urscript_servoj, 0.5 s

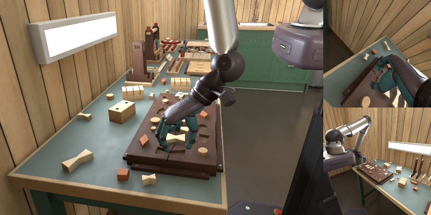R joints -11 67 32 117 40 -50 -39, 411 261 76, 0 -1 -100, 97 25 0, 41, tips 15 19 124, 23 75 125, 6 75 125, -10 40 66, -22 39 59. Torso joints 888. Base. Camera 354 763 429, 18 -88 -43, -98 -19 -1
servoj([-0.1954, 1.1714, 0.5620, 2.0353, 0.6906, -0.8764, -0.6850])
rq_move(147)
set_thumb([0.015, 0.019, 0.124])
set_index([0.023, 0.075, 0.125])
set_middle([0.006, 0.075, 0.125])
set_ring([-0.010, 0.040, 0.066])
set_little([-0.022, 0.039, 0.059])
set_torso([0.888])
set_base([0.000, 0.000, 0.0000])

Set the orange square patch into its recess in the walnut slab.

servoj([-0.2918, 1.2310, 0.5137, 1.5929, 1.0568, -0.6809, -0.9864])
set_little([-0.021, 0.039, 0.059])
set_base([0.000, 0.000, -0.0001])
